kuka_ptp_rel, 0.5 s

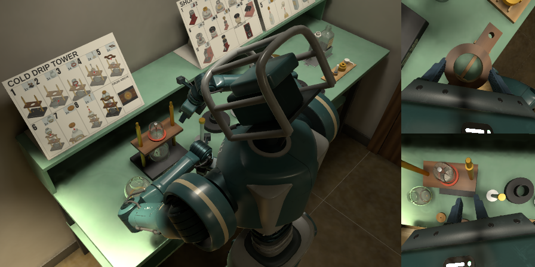R joints 60 42 -65 114 -125 86 47, 485 -140 237, 38 12 -92, 30 -95 0, 27. L joints 44 8 -84 99 -141 74 19, 328 -115 78, 13 -34 -93, -93 -37 0, 91. Torso joints 446. Base. Camera -278 529 1244, 48 -48 -74, -70 -71 0

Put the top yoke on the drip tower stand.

R: PTP_REL {A1 -3.74, A2 15.41, A3 3.40, A4 7.71, A5 9.23, A6 -7.74, A7 -16.45}
L: PTP_REL {A1 9.90, A2 5.29, A3 8.97, A4 3.04, A5 13.82, A6 6.63, A7 -6.92}
L: GRIP(83.6)
